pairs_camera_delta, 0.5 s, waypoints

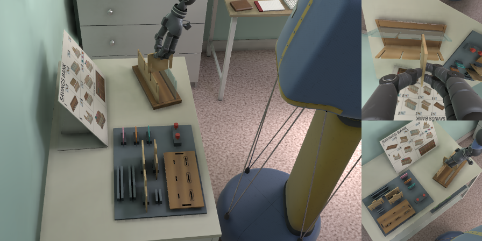R -89 -277 1762, -43 76 48, 41 64 -65, 0, tips 0 -9 175, 15 12 178, -15 12 177. Camera 2110, 6 -69 -73

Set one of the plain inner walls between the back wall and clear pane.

position x=-3 y=+34 z=+36 rotation rx=+0.0 ry=+0.1 rz=+0.2 thumb thumb_x=+0 thumb_y=+22 thumb_z=-11 index index_x=+0 index_y=-28 index_z=-15 middle middle_x=+0 middle_y=-26 middle_z=-14
